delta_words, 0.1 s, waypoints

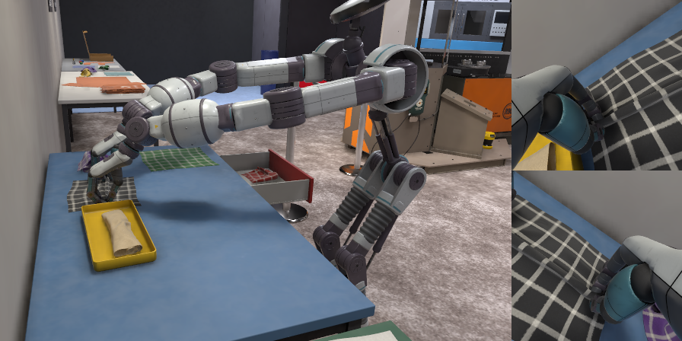R -517 563 1496, -1 100 1, -93 -1 -36, 0, tips 21 51 151, 28 68 154, 5 64 152. L -451 564 1288, 0 100 -1, 93 0 37, 0, tips 23 -54 150, 30 -73 153, 6 -70 152. Base. Camera 1433, 1 33 94, 100 -4 0

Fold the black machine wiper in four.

R left 1 down 1 away 1 ccw 1t504526488i501481492m501495497 L down 1 tipaway 0t502478491i500521493m500506498 B500500500
